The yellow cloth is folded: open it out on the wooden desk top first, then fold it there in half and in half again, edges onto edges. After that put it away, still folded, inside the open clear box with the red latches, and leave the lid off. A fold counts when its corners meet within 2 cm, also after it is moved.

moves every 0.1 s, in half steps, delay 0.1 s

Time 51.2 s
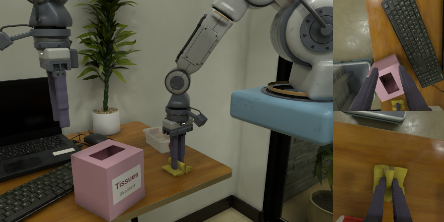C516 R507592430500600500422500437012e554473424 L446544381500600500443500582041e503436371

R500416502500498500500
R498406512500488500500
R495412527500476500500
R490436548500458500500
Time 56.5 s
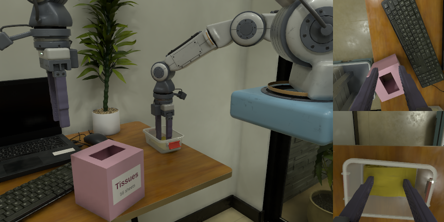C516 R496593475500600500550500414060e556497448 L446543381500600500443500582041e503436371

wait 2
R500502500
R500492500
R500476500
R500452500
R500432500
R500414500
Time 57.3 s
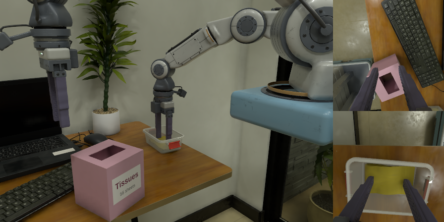C516 R496589475500600500550500414060e556492448 L446543381500600500443500582041e503436371

R500402500
R500398500
R500398500
R502410500
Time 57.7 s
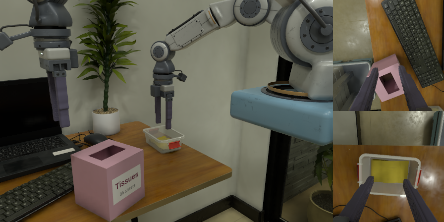C516 R496573475500600500550501414060e558480447 L446543381500600500443500582041e503436371

R500428500
R502452500
hold
hold
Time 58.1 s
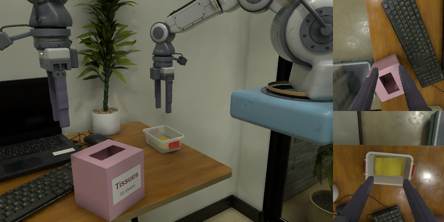C516 R496562475500600500550500414060e560474447 L446543381500600500443500582041e503436371

R500496500
hold
hold
R517502504
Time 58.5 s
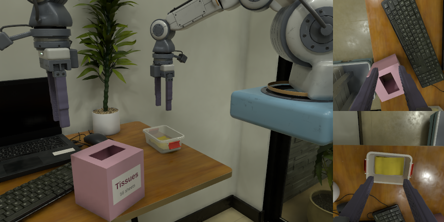C516 R496561475500600500550500414060e560474446 L446543381500600500443500582041e503436371

R534506512500500500505
R561508520
R580512526500500500507
R599516531
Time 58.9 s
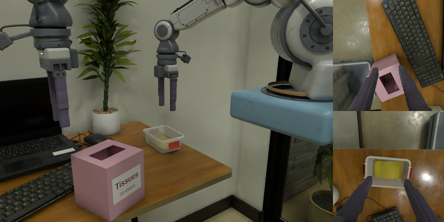C516 R502562477500600500550500414069e563467448 L446544381500600500443500582041e503436371

R609520534500498500505
R613528533500496500500
R611536532500492498505
R601544529500490498500
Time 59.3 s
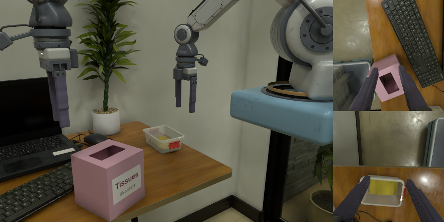C516 R519566483499600500552501414079e571458453 L446543381500600500443500582041e503436371

R588546525500490498500
R569540519500492500500
R550530514500494500500
R529518508
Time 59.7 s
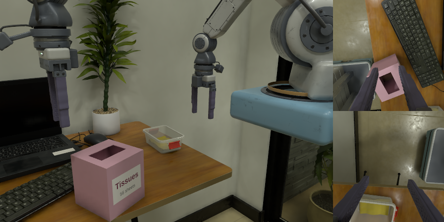C516 R533573487500600500556500417079e575457457 L446543381500600500443500582041e503436371

R515510504
hold
hold
hold
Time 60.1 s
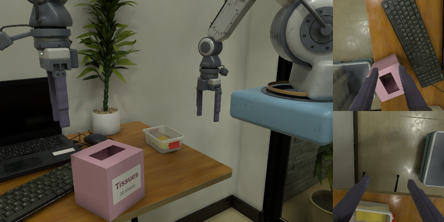C516 R536575488500600500557500418079e575457458 L446543381500600500443500582041e503436371

hold
hold
hold
hold
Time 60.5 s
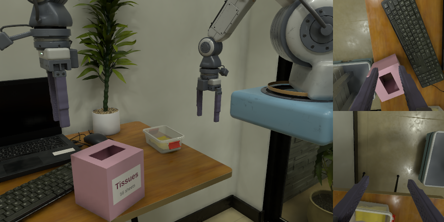C516 R536575488500600500557500418079e575457458 L446543381500600500443500582041e503436371

hold
hold
hold
hold
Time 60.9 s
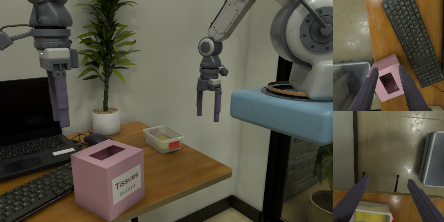C516 R536575488500600500557500418079e575457458 L446543381500600500443500582041e503436371

done
